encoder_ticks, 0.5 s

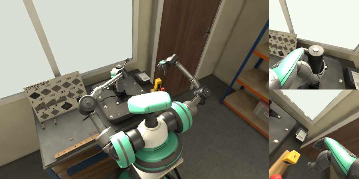R joints 72 80 -22 112 -110 95 -154, 498 -418 1051, 2 -14 -99, 99 -13 4, 55, tips 15 12 125, 21 82 126, 4 82 126, -13 83 122, -28 85 109. L joints 134 15 -99 89 70 -73 126, 623 -79 1066, 34 -49 -80, -82 -57 0, 68, tips 15 -6 124, 24 -89 125, 6 -90 125, -10 -43 56, -22 -41 51. Torso joints 152. Base. Camera -298 363 1914, 60 -38 -71, -52 -85 2
2865,2962,1797,3325,801,3133,301,55,15,12,125,21,82,126,4,82,126,-13,83,122,-28,85,109,3569,2222,925,3060,2845,1217,3484,68,15,-6,124,24,-89,125,6,-90,125,-10,-43,56,-22,-41,51,152,0,0,2048

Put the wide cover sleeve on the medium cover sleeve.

2866,2962,1797,3325,801,3133,301,56,15,12,125,21,82,126,4,82,126,-12,83,122,-28,85,109,3563,2225,921,3069,2836,1219,3493,54,16,-29,122,23,-77,125,6,-78,124,-10,-42,56,-21,-41,51,152,0,0,2048
